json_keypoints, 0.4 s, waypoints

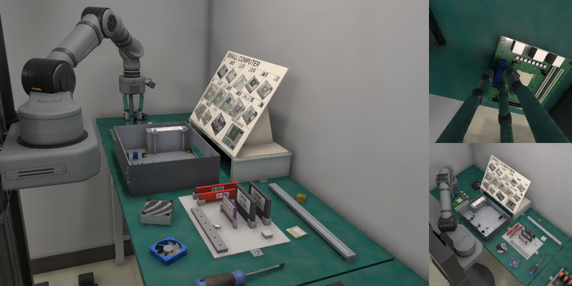R 334 531 34, -1 0 -100, 87 -50 -1, 30. Base. Camera 102 -867 491, 37 86 -35, 93 -37 5
{"arm": {"points": [335.2, 531.1, 154.2, 312.8, 543.8, 34.3, 356.1, 518.7, 34.0]}, "base": [0.0, 0.0, 0.000]}

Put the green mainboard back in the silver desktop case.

{"arm": {"points": [335.2, 531.1, 151.6, 313.5, 542.9, 31.5, 357.1, 518.2, 31.7]}, "base": [0.0, 0.1, 0.000]}
